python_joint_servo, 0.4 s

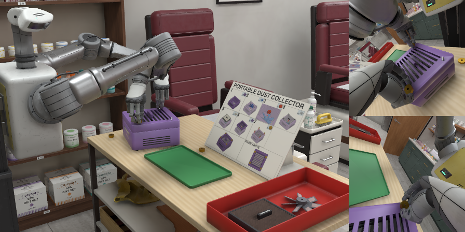R joints 108 24 -104 80 -47 98 27, 481 9 135, 0 0 -100, -79 -61 0, 18, tips 16 34 134, 26 68 135, 7 67 134, -11 47 60. L joints 92 50 -102 64 -31 75 81, 664 148 135, 1 2 -100, 42 91 2, 21, tips 15 -31 134, 25 -69 136, 7 -69 135, -10 -44 71. Torso joints 645. Base. Camera -277 -1427 669, 52 80 -31, 84 -55 -1
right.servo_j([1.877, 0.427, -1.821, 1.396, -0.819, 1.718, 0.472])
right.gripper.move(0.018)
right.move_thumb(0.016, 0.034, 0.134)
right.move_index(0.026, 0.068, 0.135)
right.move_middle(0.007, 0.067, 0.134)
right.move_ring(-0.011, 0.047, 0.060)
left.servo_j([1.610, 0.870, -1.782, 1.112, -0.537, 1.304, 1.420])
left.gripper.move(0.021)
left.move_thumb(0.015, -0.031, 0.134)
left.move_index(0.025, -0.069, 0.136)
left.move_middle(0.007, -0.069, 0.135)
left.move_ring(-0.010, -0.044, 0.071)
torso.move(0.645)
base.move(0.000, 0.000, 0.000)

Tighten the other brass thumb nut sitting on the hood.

right.servo_j([1.911, 0.398, -1.811, 1.430, -0.942, 1.761, 0.256])
right.gripper.move(0.019)
right.move_thumb(0.016, 0.033, 0.133)
right.move_index(0.026, 0.069, 0.135)
right.move_middle(0.007, 0.068, 0.134)
right.move_ring(-0.011, 0.046, 0.060)
left.servo_j([1.606, 0.774, -1.776, 0.957, -0.554, 1.527, 1.166])
left.gripper.move(0.004)
left.move_thumb(0.016, -0.041, 0.131)
left.move_index(0.025, -0.063, 0.134)
left.move_middle(0.007, -0.063, 0.133)
left.move_ring(-0.010, -0.044, 0.068)
